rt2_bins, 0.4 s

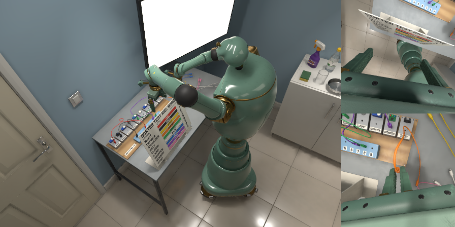R 529 -81 207, 32 11 -94, 33 -94 0, 11. L 378 287 500, 0 0 -100, 0 -100 0, 110. Base. Camera -207 997 1487, 38 -52 -77, -87 -49 -10

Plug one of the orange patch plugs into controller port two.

0 128 128 128 128 128 128 254 128 128 128 128 128 128 0 160 155 161
